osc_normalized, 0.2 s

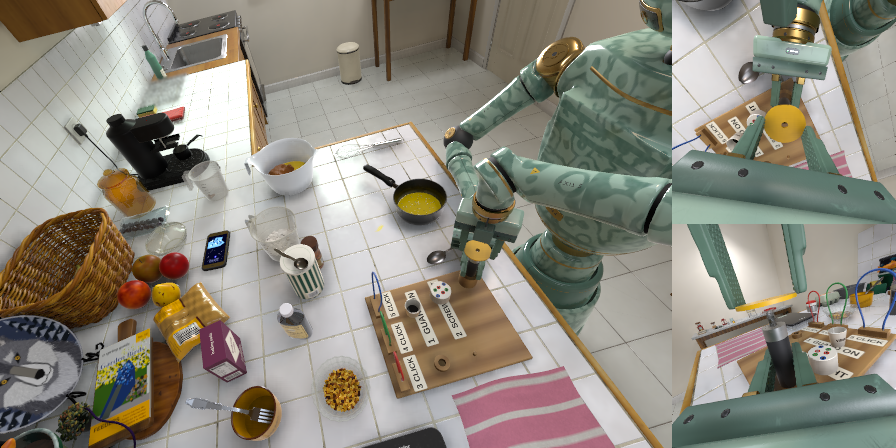R 467 127 75, 56 83 0, 83 -56 0, 23. L 461 119 156, 0 1 -100, -76 65 0, 52. Base. Camera 761 453 736, -3 -66 -75, -96 22 -16

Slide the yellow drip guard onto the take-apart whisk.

[0.000, 0.000, 0.000, 0.000, 0.000, 0.000, 1.00, -0.002, -0.004, -0.009, 0.000, 0.000, 0.000, 0.07, 0.000, 0.000, 0.000]
